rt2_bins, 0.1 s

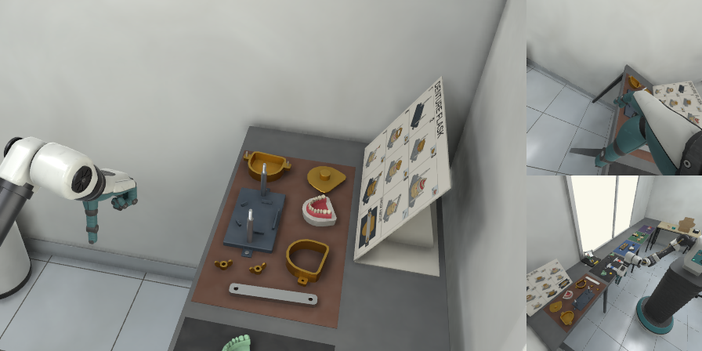R 545 -345 216, -2 -2 -100, 98 21 -2, 96, tips 15 -12 123, 24 105 124, 6 106 125, -10 40 66, -21 39 59. Base. Camera 33 -961 999, 65 37 -66, 52 -86 4

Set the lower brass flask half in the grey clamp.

0 131 139 127 130 127 128 0 128 128 128 128 128 128 128 128 128 128 128 128 128 128 128 128 128 128
